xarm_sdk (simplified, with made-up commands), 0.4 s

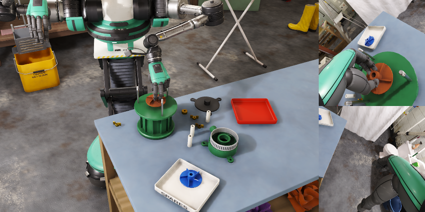R 364 -282 1239, 0 0 -100, 100 0 0, 96, tips 15 -12 123, 21 106 124, 4 106 125, -13 107 122, -28 104 102. L 499 129 999, 0 0 -100, -98 -21 0, 16, tips 15 -31 124, 24 -62 126, 5 -62 125, -9 -40 60, -21 -40 55. Base. Camera 1574 -8 1782, -78 11 -61, 13 99 1
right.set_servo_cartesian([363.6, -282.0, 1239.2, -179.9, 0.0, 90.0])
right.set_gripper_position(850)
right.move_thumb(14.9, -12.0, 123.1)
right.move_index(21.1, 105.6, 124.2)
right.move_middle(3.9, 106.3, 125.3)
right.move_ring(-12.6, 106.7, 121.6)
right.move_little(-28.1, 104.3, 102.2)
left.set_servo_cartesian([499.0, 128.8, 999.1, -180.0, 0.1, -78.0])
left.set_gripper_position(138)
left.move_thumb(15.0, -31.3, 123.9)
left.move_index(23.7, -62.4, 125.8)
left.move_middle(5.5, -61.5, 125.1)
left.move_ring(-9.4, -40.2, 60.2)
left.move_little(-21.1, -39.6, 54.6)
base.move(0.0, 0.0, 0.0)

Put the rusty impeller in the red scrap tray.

right.set_servo_cartesian([362.0, -282.5, 1239.5, -180.0, 0.0, 90.0])
left.set_servo_cartesian([497.6, 136.4, 1051.8, -179.8, 0.0, -78.0])
left.set_gripper_position(6)
left.move_thumb(17.0, -49.2, 117.9)
left.move_index(21.8, -48.6, 120.9)
left.move_middle(6.1, -51.7, 121.3)
left.move_ring(-10.4, -41.4, 56.6)
left.move_little(-21.2, -40.9, 51.3)
base.move(-0.2, 0.0, 0.0)
